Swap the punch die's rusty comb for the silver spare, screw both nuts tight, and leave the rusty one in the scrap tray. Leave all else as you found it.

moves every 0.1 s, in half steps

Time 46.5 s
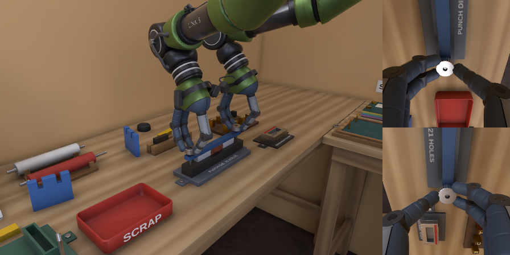C522 R532571434499600499413500549016t500483645i512516645m488516646e588480407 L501571400499600500572501431016t500517645i512484646m488484646e532480345

R502498502502350500500 L504498499502360498500
R502498502502350498500 L504498499500362498500
R500498502504350498500 L504498499500362498500
R500498502504350499500 L504498499500362500500
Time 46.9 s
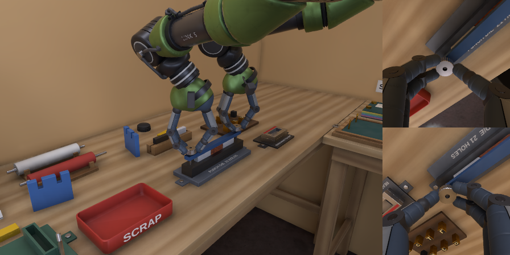C522 R532571434500600498407499464016t500483645i512516645m488516646e591484400 L501571400499600499600501506016t500517645i512484646m488484647e534486335

R500498502504348501500 L504498499502362500500
R500498502502348502500 L502498500502362500500
R500498500504350501500 L502498502502362500500
R500498500502350502500 L502498500500362500500
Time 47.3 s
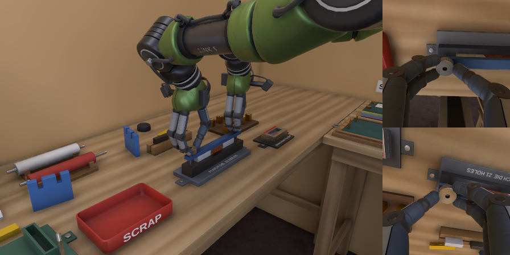C522 R531571435500600499469499405016t500483645i512517645m488516646e605491393 L501570400500600499564501577016t500517645i512484646m488484647e543492323

R500498500502352502500 L500500500500364502500
R500498500502360502500 L500500500500372502500
R502498500502370502500 L502500498500380502500
R500496500502396504500 L502498500502404502500
